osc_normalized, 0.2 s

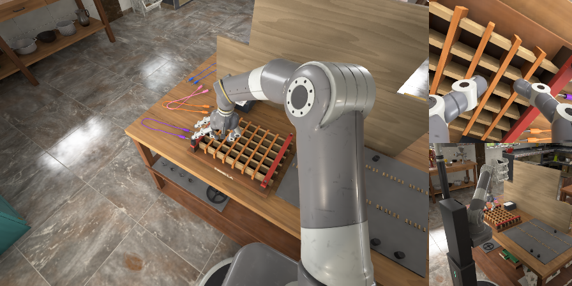R 519 435 142, 5 6 -100, -34 94 4, 34, tips 0 -30 176, 30 124 157, 0 27 178, -30 124 157. Base. Camera 5 193 872, 52 28 -81, 48 -88 0

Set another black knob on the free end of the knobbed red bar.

[0.128, -0.259, 0.002, 0.012, -0.039, -0.048, 0.55, 0.000, 0.000, 0.000, 0.000, 0.000, 0.000, 0.000, 0.000, 0.000, 0.000, 0.000, 0.000, 0.000, 0.000, 0.000]
